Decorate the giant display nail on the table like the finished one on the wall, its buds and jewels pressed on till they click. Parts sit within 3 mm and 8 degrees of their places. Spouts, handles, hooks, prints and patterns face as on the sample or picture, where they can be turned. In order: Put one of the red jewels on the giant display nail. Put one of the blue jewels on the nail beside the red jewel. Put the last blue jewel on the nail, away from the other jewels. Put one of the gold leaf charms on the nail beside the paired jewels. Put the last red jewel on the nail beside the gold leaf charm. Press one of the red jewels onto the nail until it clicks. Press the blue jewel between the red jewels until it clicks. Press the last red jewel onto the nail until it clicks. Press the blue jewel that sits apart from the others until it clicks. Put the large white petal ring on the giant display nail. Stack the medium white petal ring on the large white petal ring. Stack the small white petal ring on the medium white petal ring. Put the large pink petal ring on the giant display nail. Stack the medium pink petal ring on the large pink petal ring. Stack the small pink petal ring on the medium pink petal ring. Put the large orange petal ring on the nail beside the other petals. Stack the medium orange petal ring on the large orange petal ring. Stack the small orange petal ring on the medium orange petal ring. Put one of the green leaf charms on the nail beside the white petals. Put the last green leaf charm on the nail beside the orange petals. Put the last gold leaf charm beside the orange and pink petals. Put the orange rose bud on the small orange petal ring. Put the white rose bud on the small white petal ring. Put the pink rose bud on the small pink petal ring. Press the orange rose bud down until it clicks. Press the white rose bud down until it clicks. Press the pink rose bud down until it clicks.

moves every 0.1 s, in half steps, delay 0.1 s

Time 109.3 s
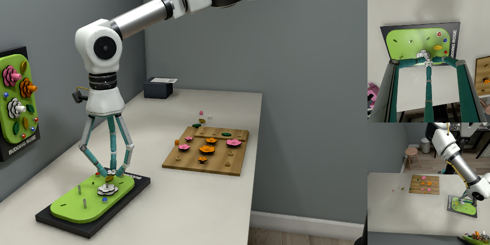C520 R456598437501600500585499553022t500483699i515509699m485509699e526495484

hold
hold
hold
hold
R503502497502498500500
R503506497
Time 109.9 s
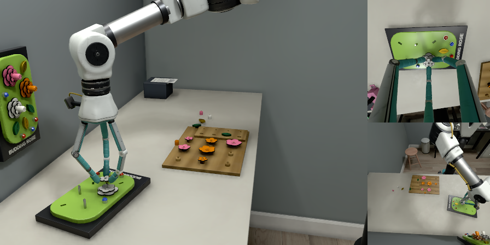C520 R454600435500600500584500554022t500483699i514509699m485509699e524497481

R505508495
R505510495500498500500
R505508497
R503508497
R500508498
